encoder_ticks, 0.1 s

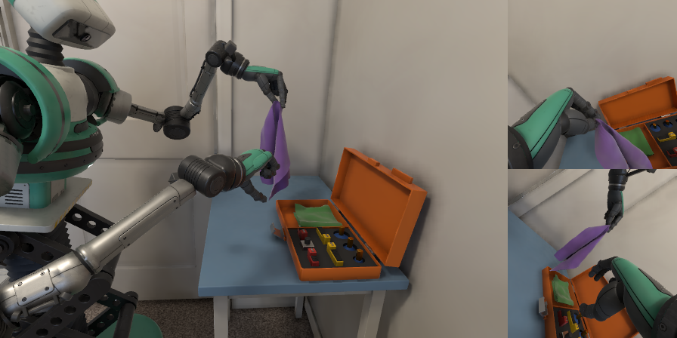R joints 13 48 -8 127 -114 33 149, 523 -137 939, 62 31 -72, 39 68 63, 55, tips 15 12 124, 23 82 125, 6 82 126, -10 40 66, -21 39 59. L joints 73 24 -37 108 29 -88 51, 611 55 1103, 37 -26 -89, -93 -3 -38, 0, tips 15 -42 125, 24 -51 126, 6 -48 126, -10 -43 56, -22 -42 51. Torso joints 202. Base. Camera 350 -720 1175, 23 92 -31, 97 -23 3
2192,2597,1952,3497,749,2419,3747,55,15,12,124,23,82,125,6,82,126,-10,40,66,-21,39,59,2877,2319,1626,3276,2375,1052,2629,0,15,-42,125,24,-51,126,6,-48,126,-10,-43,56,-22,-42,51,202,0,0,2048

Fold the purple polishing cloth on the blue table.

2193,2596,1950,3497,746,2420,3749,55,15,12,124,23,82,125,6,81,125,-10,40,66,-21,39,60,2876,2320,1627,3276,2375,1052,2629,0,16,-56,121,22,-44,124,6,-42,123,-10,-43,56,-21,-41,51,202,-55,-8,2023
